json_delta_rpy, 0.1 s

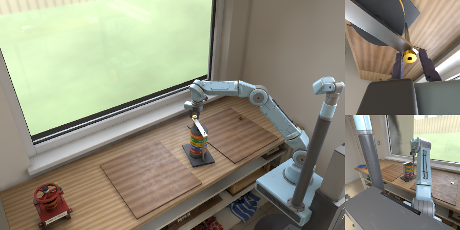R 582 332 238, 0 -1 -100, 84 54 -1, 32. Base. Camera -533 1281 1241, 68 -47 -56, -57 -82 -1

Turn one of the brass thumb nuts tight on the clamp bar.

{"arm": {"rotation": {"roll": 0.0, "pitch": 0.0, "yaw": 1.6}, "grip": 0.00}}
